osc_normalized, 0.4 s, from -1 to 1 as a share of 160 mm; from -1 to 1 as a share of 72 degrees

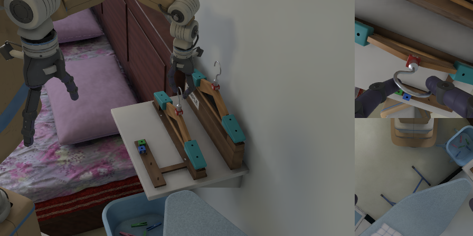R 284 12 537, 0 0 -100, 0 100 0, 126, tips 0 -74 146, 0 74 147. L 319 592 207, 0 0 -100, 93 -36 0, 27, tips 0 22 146, 0 -22 147. Base. Camera 742 -504 1108, -27 70 -65, 92 40 4

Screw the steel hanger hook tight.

[0.000, 0.000, 0.000, 0.000, 0.000, 0.000, -1.00, 0.000, 0.000, 0.000, 0.000, 0.000, 0.000, 0.001, 0.000, 0.011, 0.000, -0.006, -0.204, 0.56, 0.000, 0.007, 0.000, 0.000, 0.000, 0.000, 0.000, 0.000, 0.000]
